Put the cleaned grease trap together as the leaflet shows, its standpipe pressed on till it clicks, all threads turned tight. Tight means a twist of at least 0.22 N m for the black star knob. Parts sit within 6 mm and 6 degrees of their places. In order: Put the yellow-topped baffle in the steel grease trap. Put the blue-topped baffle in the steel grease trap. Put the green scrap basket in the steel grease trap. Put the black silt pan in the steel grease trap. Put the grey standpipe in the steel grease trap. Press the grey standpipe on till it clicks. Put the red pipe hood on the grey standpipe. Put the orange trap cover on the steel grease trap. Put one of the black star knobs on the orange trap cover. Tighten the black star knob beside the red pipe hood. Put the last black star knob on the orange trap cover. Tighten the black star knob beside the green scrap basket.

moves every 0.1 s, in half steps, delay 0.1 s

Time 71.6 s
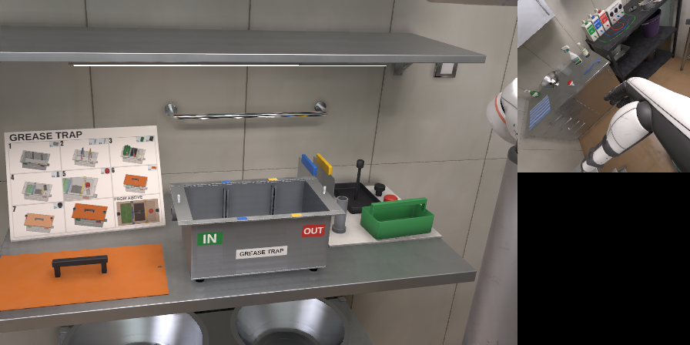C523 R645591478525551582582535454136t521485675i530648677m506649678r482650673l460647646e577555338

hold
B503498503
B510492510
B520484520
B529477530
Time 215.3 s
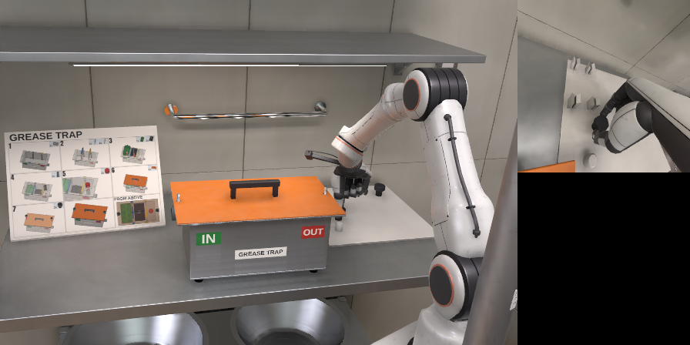C523 R571681617500600499529501596017t522539676i522593678m509562597r486557586l470557578e587560499

R501464496m500500496r499501496l500501497
R496442488500496500500m500500496r499501496l500501497
R491428474500492500500m500501496l500501497
R483416457500486500500
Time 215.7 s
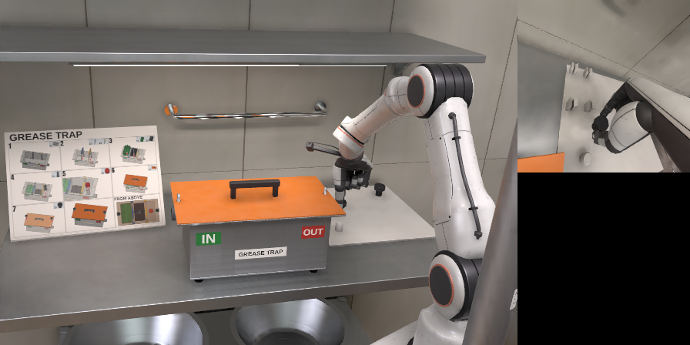C523 R570672615500600500527500596018t522539676i522593678m509562592r486558582l469558574e587557496

R478412440500482500500m500502498r500502498
R472410426498476499500
R470412422497474501500
R468416421497472501500r500502499
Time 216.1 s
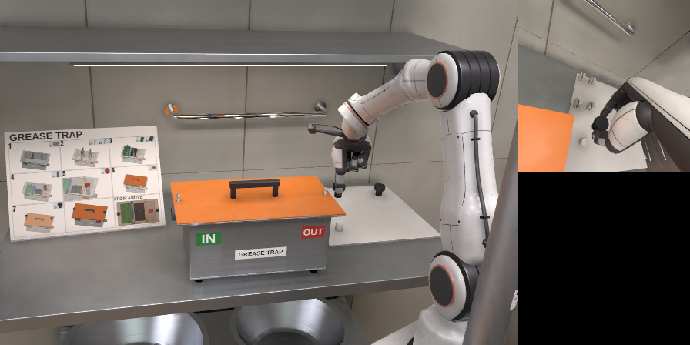C523 R565654602500600501512499599019t522539676i521593678m509564589r486560580l469559572e590548479

R469416417497472501500
R468418414497472501500
R468424414497472501500
R466436415496476502500
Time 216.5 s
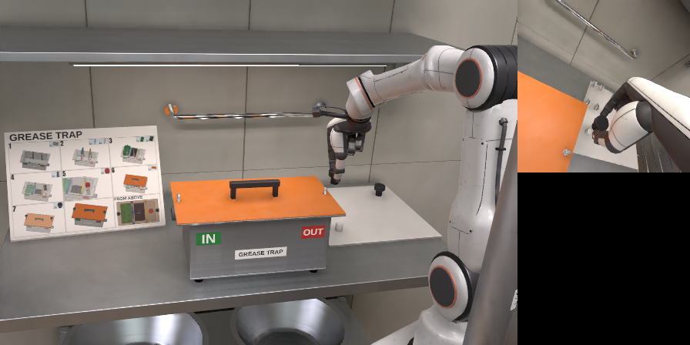C523 R558636585500600501492499600019t522539676i521593678m509564589r486561579l469559572e595543459

R468452421496480502500
R472478433496486499500
R480502451496492499500
R488508475
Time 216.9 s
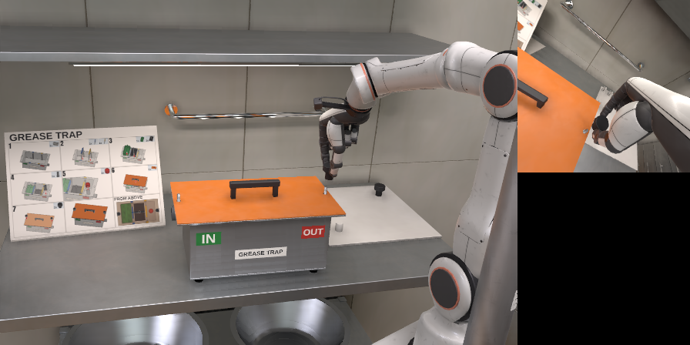C523 R552628569501600501479499598019t522539676i521593678m509564589r486561579l469559572e600542444

R497504491
hold
hold
hold
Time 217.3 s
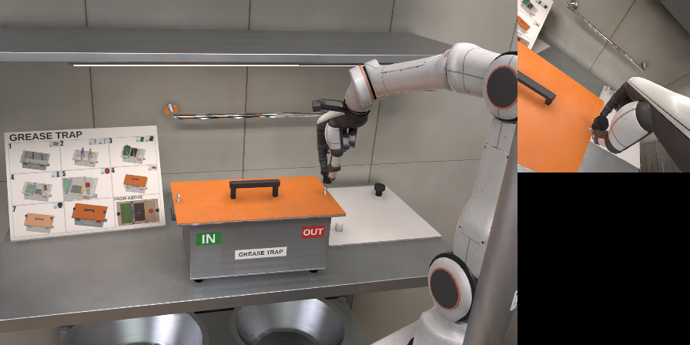C523 R551629567500600499478501598019t521539676i521593678m509564589r486561579l469559572e601542443

hold
hold
R502500501
hold
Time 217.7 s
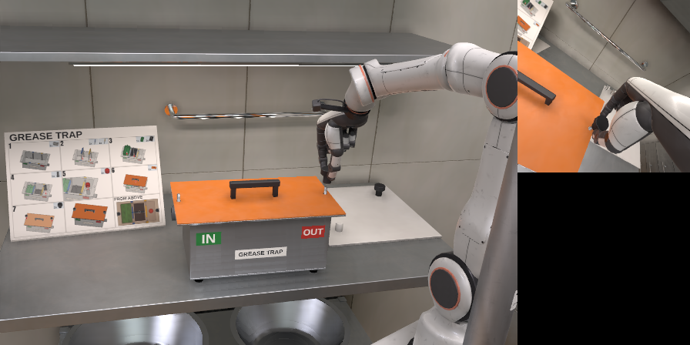C523 R551629567500600499478501598019t522539676i521593678m509564589r486561579l469559572e601542443

hold
hold
R498502499
R498506499
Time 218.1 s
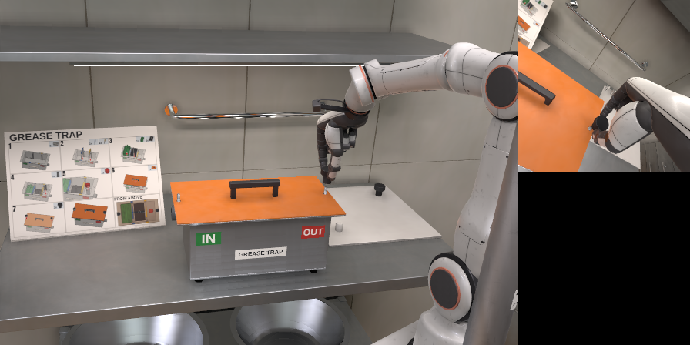C523 R551629568500600499478501598019t521539676i521593678m509564589r486561579l469559572e601542443

R498510499
R498510499
R498510499502500501500
R500510500
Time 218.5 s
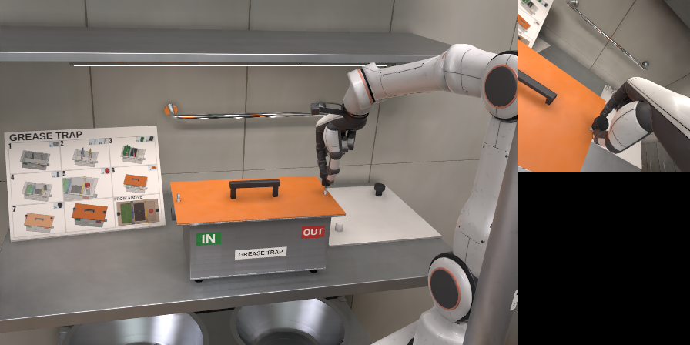C523 R550631568500600499478501598019t522539676i521593678m509564589r486561579l469559572e600542444

R501510498
R501510498
R500510500
R500512500
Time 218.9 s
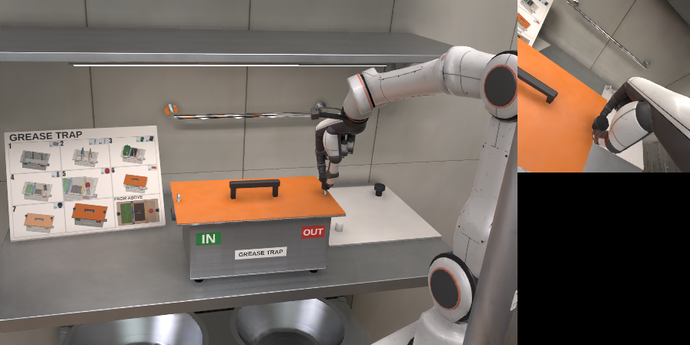C523 R550634568500600500478500598019t521539676i521593678m509564589r486561579l469559572e600542444

R501512498
R501510498
R500506500t502512498
R500502500
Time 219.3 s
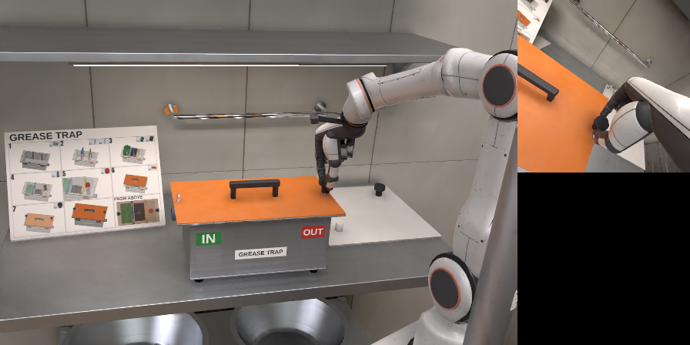C523 R550636568500600500478500598019t521539676i521593678m509564589r486561579l469559572e600542445

R500498500
hold
hold
hold
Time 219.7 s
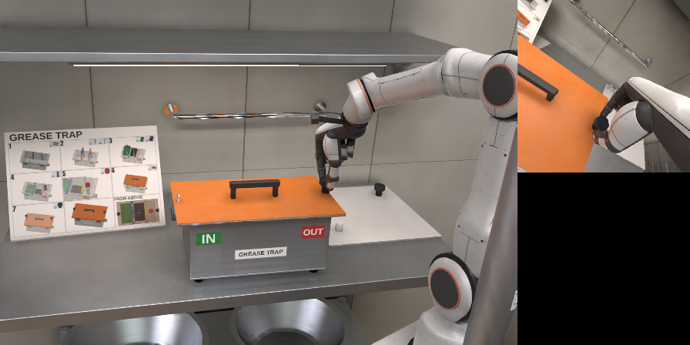C523 R550636568500600500478500598019t521539677i521592678m509564589r486561579l469559572e600542445

hold
hold
Rt501506499i501494499m500500502r500500501l500500501
Rt500496500i500504500m500500503r500499503l500499502
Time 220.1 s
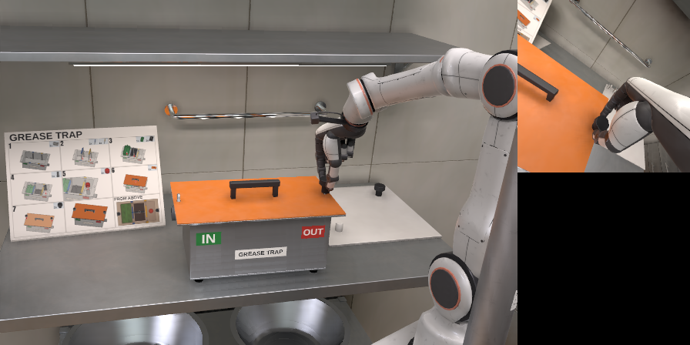C523 R550636568500600500478500598019t521539677i521592678m509564589r486561579l469559572e600542445

Rt498495500i502505500m500499504l501499503
Rt491497500i509503500m500500504r500499503l501499503
Rt483503500i516497500r500499503l501500503
Rt479510500i519491500m500500503
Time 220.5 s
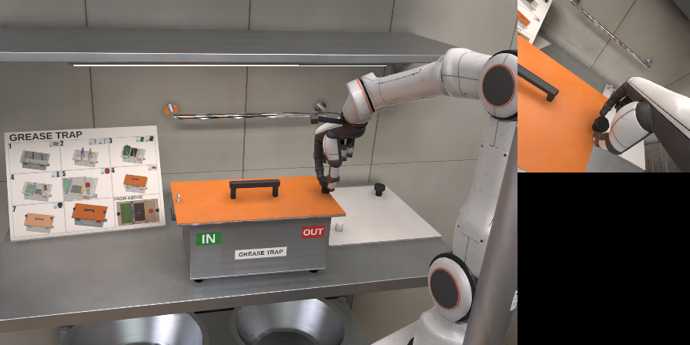C523 R550636568500600500478500598025t515534677i527597678m509564594r486560583l469558576e600542445

Rt485512500i514489500r500500502
Rt495511500i505490499m500500502l500499501
Rt505511499i497489498r500500502l500499501
Rt509512499i493488497m500500501l501499501
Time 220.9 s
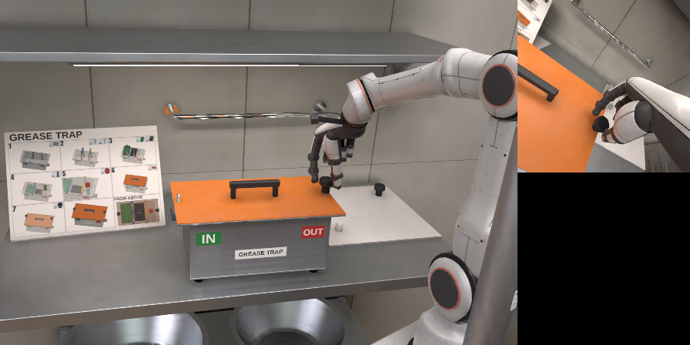C523 R550636568500600500478500598007t498546677i543584678m509564597r486560585l469557578e600542445

Rt511508500i495493498m500500501l501500501
Rt510506500i495495498
Rt512505500i494496498m500500501
Rt513505499i493496498r500500501l500500501
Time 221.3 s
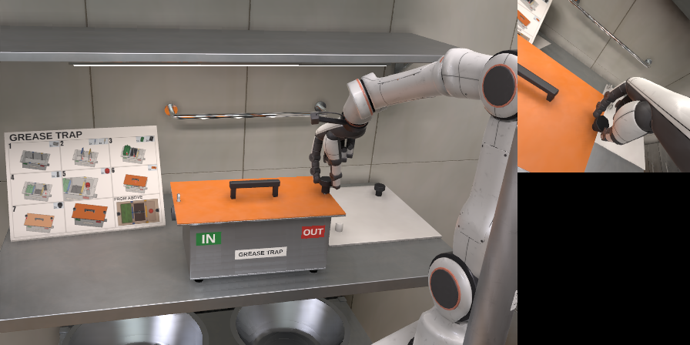C523 R550636568500600500478500598006t501546677i540583678m509564598r486559587l470557579e600542445

Rt514506498i491496497
Rt516507497i491495497m500500501
Rt516508497i491494497
Rt515510497i492492497
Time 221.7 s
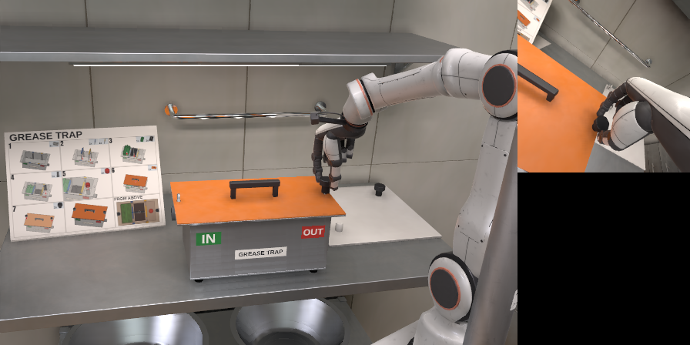C523 R550636568500600500478500598016t510540677i530589678m509564598r486559588l469557579e600542445

Rt512512497i494491497
Rt506500500i496502500
Rt502497500i498505501
Rt501496500i500505501
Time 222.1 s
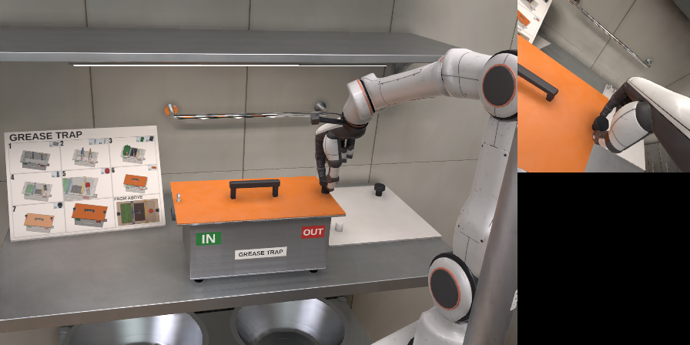C523 R550636568500600500478500598020t520537677i522593678m510564599r486559588l469557579e600542445

Rt495498500i505503500
Rt486502500i513499500
Rt480508500i519493500
Rt482511500i518490500
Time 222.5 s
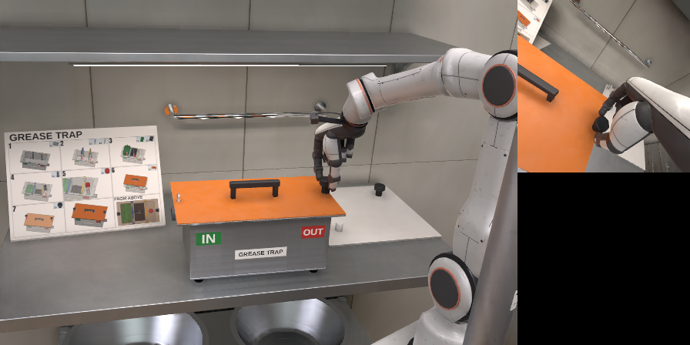C523 R550636568500600500478500598023t511535677i531595678m509564599r486559588l469557579e600542445

Rt491511499i509490499
Rt501511499i499489498
Rt508512499i493488497
Rt511508500
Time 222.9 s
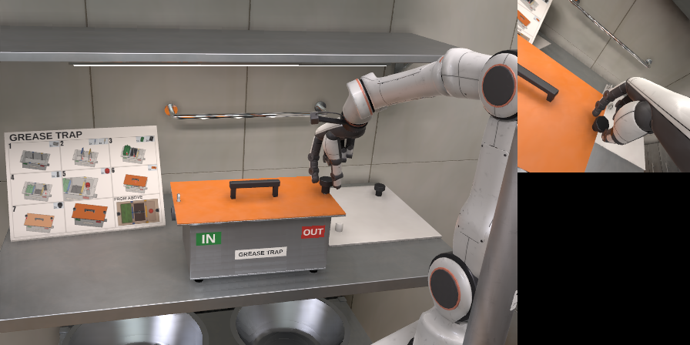C523 R550636568500600500478500598005t499547676i542582677m509564599r486559588l469557579e600542445

Ri495494498
Rt511506500i495495498
Rt512505499i493496498
Rt514505498i492496497
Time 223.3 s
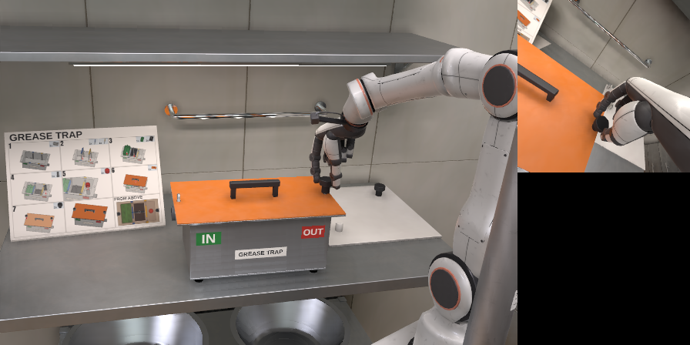C523 R550636568500600500478500598007t502546677i539584678m509564599r486559588l469557579e600542445

Rt515506498i491495497
Rt516508498i491494497
Rt515510498i491493498
Rt514511497i493492497
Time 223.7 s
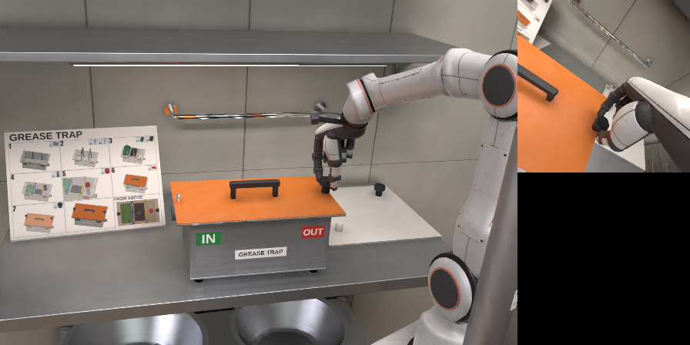C523 R550636568500600500478500598017t512539677i528590678m509564599r486559588l469557579e600542445

Rt507500499i494502500
Rt504498499i498503500
R498498499t502496500i500505500
Rt498497500i503504500
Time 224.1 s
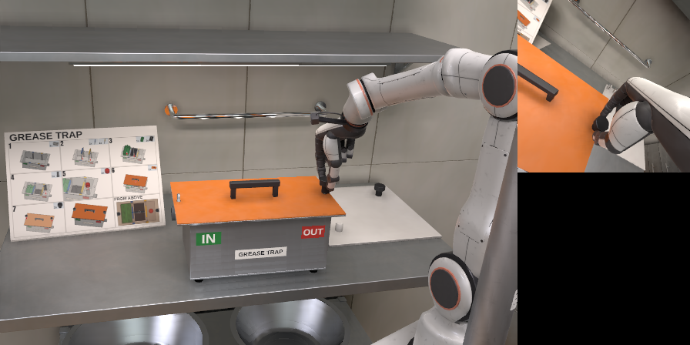C523 R550636568500600500478500598022t520536676i522594678m510564599r486559588l469557579e600542445

Rt490500500i510501500
Rt482506500i517495500
Rt480511500i519490500
Rt486511500i512490500
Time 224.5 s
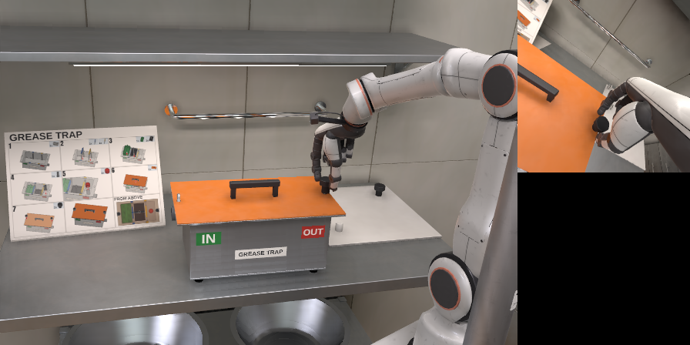C523 R550636568500600500478500598020t507537677i536593678m509564599r486559588l469557579e600542445

Rt497511500i503490499
Rt506511500i495489498
Rt510512499i493489497
Rt511508500i495494498
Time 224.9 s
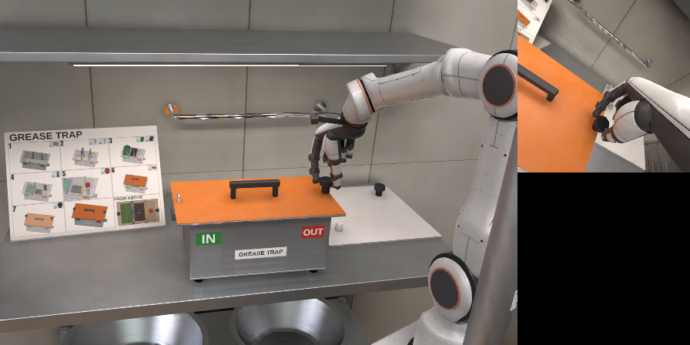C523 R550636568500600500478500598004t499547677i541582678m509564599r486559588l469557579e600542445

Rt511506500i495495498
Rt512505499i494495498
Rt514506498i493496497
Rt515506498i492496497
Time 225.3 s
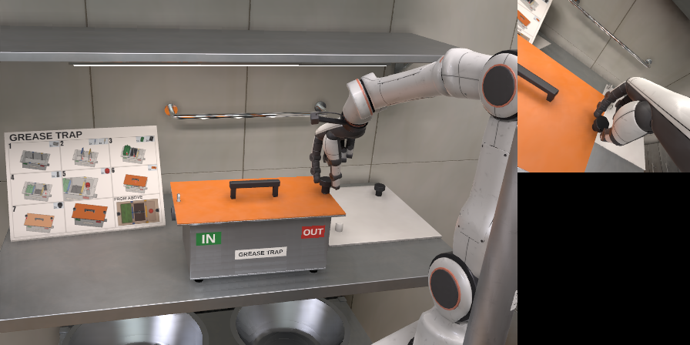C523 R550636568500600500478500598010t503543677i537585678m509564599r486559588l469557579e600542445

Rt516508498i491495497
Rt516509498i491494498
Rt514511497i492492497
Rt512512497i495491498
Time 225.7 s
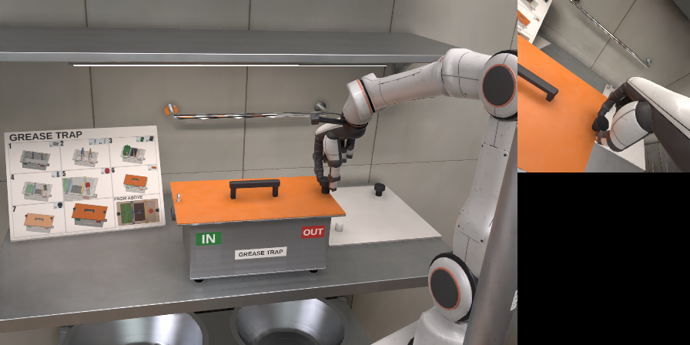C523 R550636568500600500478500598018t514538677i527590678m509564599r486559588l469557579e600542445

Rt505499499i496503500
Rt502496499i498506500
Ri500506500
Rt494498500i507503500
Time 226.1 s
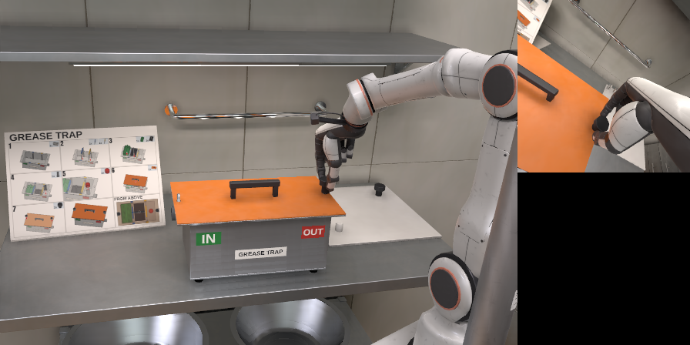C523 R550636568500600500478500598023t520535676i522595678m510564599r486559588l469557579e600542445

Rt485503500i515497500
Rt479509500i519492500
Rt482511500i516490500
Rt493511500i507490499
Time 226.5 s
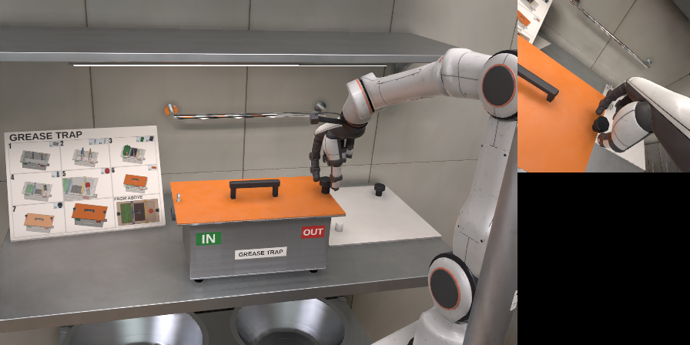C523 R550636568500600500478500598017t502539677i539592678m509564599r486559588l469557579e600542445

Rt503512500i498489498
Rt509512499i493488497
Rt511508500i494492498
hold
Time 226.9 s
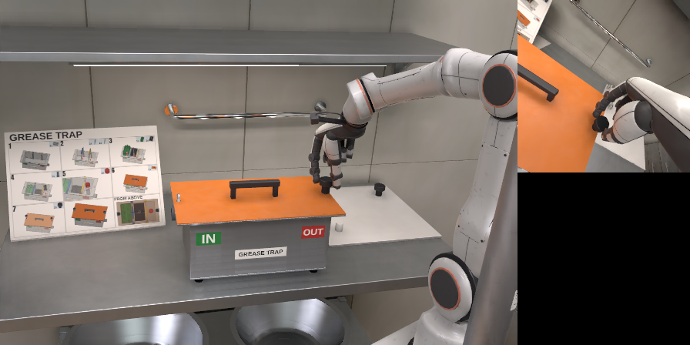C523 R550636567500600500478500598004t499548677i541582677m509564599r486559588l469557579e600542445

Rt512506500i495495498
Rt513506499i493496498
Rt515506498i491496497
Rt516507498i491496497
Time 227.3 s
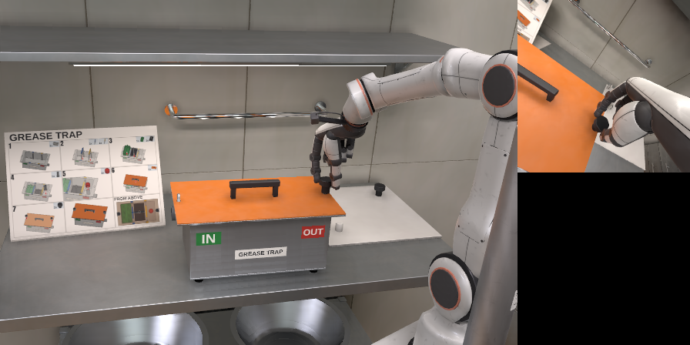C523 R550636568500600500478500598010t504543677i537585678m509564599r486559588l469557579e600542445

Rt516509497i491494497
Rt515510497i492493497
Rt513511497i493492498
Rt506500500i495502501
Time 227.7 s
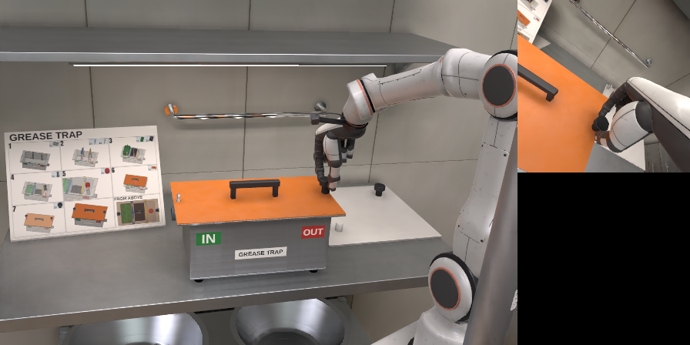C523 R550636568500600500478500598018t517538677i524591677m509564599r486559588l469557579e600542445

Rt504498500i498505501
Rt501496500i499506500
Rt497497500i504504500
Rt488501500i512500500
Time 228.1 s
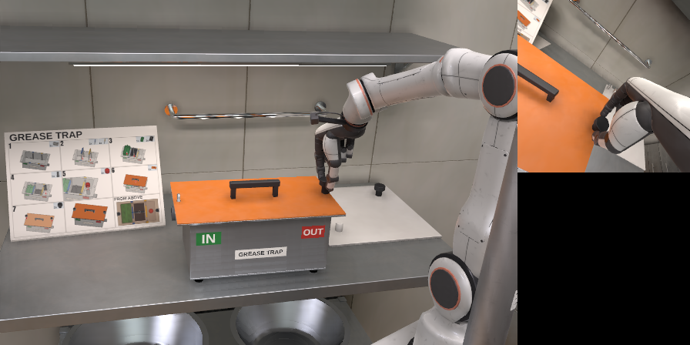C523 R550636568500600500478500598024t520535677i522597678m510564599r486559588l469557579e600542445

R501500498t481506500i519494500
Rt480511500i518490500
Rt488511499i510490499
Rt499512499i501489498
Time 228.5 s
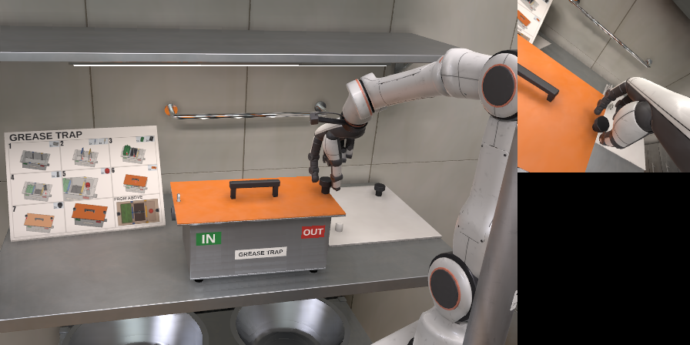C523 R550636568500600500478500598011t497543677i544588678m509564599r486559588l469557579e600542445

Rt508512499i495488497
Rt510511499i493489497
Rt511507500i495494499
Rt511506500i494495499
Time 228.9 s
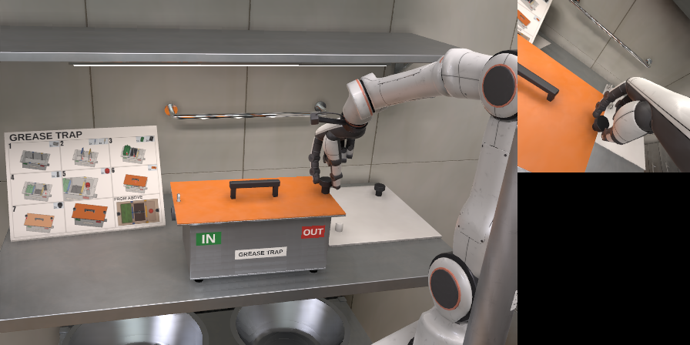C523 R550636567500600500478500598004t499548676i541581677m509564599r486559588l469557579e600542445

Rt513506499i494496498
Rt514506498i492496497
Rt515507498i491496497
Rt516508498i491495497
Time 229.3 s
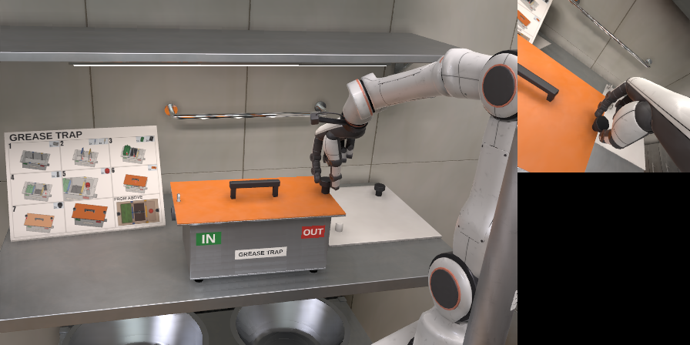C523 R550636568500600500478500598012t505542677i535587678m509564599r486559588l469557579e600542445

Rt515510498i492493498
Rt513511497i493492497
Rt511512497
Rt505498499i497503500
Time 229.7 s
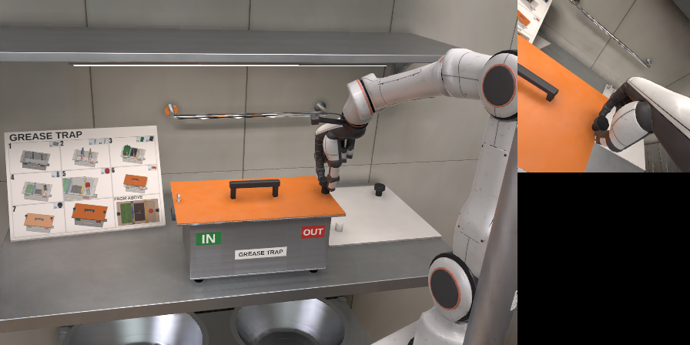C523 R550636568500600500478500598018t518538677i523591678m509564599r486559588l469557579e600542445

Rt502496499i499506500
Rt499496499i501506500
Rt491499500i508502500
Rt483504500i516496500
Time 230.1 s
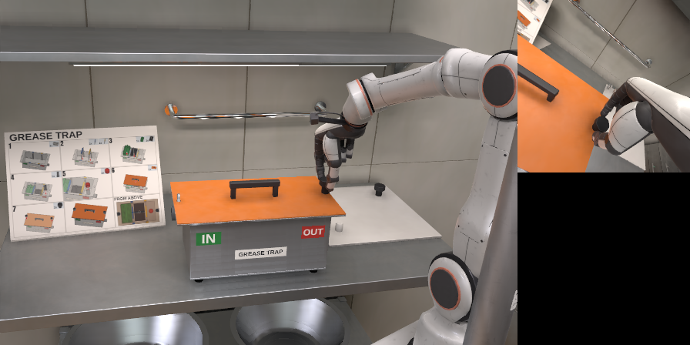C523 R550636568500600500478500598024t520535676i523597678m510564599r486559588l469557579e600542445

Rt480509500i520491500
Rt485511500i514490500
Rt495511500i505490499
Rt504512500i496489498
